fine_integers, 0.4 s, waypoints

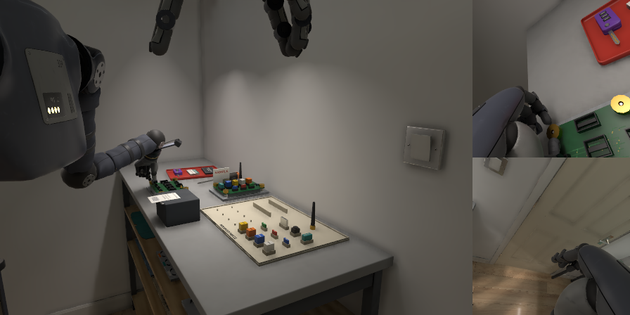R 400 -270 454, 0 0 -100, 100 0 0, 96, tips 15 -12 123, 21 106 124, 4 106 125, -13 107 122, -28 104 102. L 122 707 32, 0 0 -100, 55 -84 0, 11, tips 18 -28 107, 18 -64 108, 6 -44 75, -10 -40 66, -21 -39 60. Base. Camera 390 -574 414, 6 97 -21, 100 -6 0
39985,-26968,45359,-22213,-22205,1,9600,1495,-1205,12306,2111,10565,12424,395,10632,12532,-1254,10668,12163,-2814,10436,10223,12170,70746,3178,30095,9011,0,1067,1755,-2816,10658,1759,-6407,10765,649,-4359,7480,-962,-4042,6639,-2117,-3925,5959,0,0,0

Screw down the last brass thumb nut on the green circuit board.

39975,-26976,45360,-22213,-22205,-2,9600,1492,-1200,12307,2112,10562,12425,393,10631,12533,-1256,10666,12164,-2815,10434,10224,12153,70739,3184,30095,9012,-3,0,1745,-3347,10485,1822,-5583,10623,650,-4359,7381,-962,-4042,6539,-2053,-3874,5969,0,11,2
